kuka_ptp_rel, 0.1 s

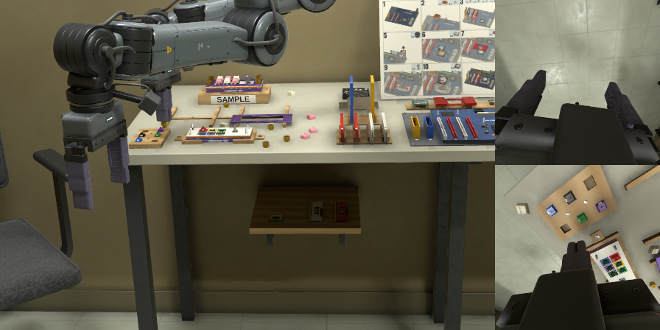R joints 5 -4 -33 80 9 -86 30, 402 -19 69, 0 0 -100, -10 -99 0, 3. L joints 0 2 70 101 5 -103 -75, 167 627 169, 0 0 -100, 0 -100 0, 94. Torso joints 583. Base. Camera -471 1595 616, 36 -87 -35, -93 -37 -5

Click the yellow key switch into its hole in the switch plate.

R: PTP_REL {A1 -2.16, A2 1.06, A3 -0.40, A4 2.75, A5 5.00, A6 -0.12, A7 5.36}
R: GRIP(0.0)
